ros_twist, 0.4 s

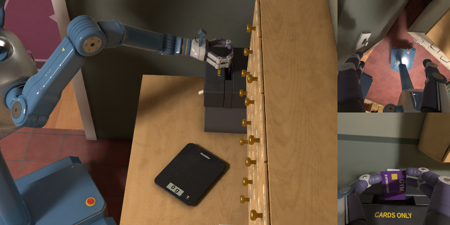R 787 -365 1188, 81 -57 -13, -56 -82 11, 46, tips 0 -33 130, 12 31 131, -12 31 131. L 547 225 1237, 0 0 -100, 0 -100 0, 126, tips 0 75 145, 12 -74 147, -12 -74 147. Camera -24 -1407 2454, 30 56 -77, 87 -50 -3

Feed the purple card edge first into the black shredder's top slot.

right_twist: {linear: {x: 0.004, y: -0.003, z: -0.103}, angular: {x: 0.00, y: 0.00, z: 0.00}}
right_gripper: {position: 0.031}
right_thumb: {thumb_x: 0.000, thumb_y: 0.000, thumb_z: 0.000}
right_index: {index_x: 0.000, index_y: 0.000, index_z: 0.000}
right_middle: {middle_x: 0.000, middle_y: 0.000, middle_z: 0.000}
left_twist: {linear: {x: 0.000, y: 0.000, z: 0.000}, angular: {x: 0.00, y: 0.00, z: 0.00}}
left_gripper: {position: 0.126}
left_thumb: {thumb_x: 0.000, thumb_y: 0.000, thumb_z: 0.000}
left_index: {index_x: 0.000, index_y: 0.000, index_z: 0.000}
left_middle: {middle_x: 0.000, middle_y: 0.000, middle_z: 0.000}
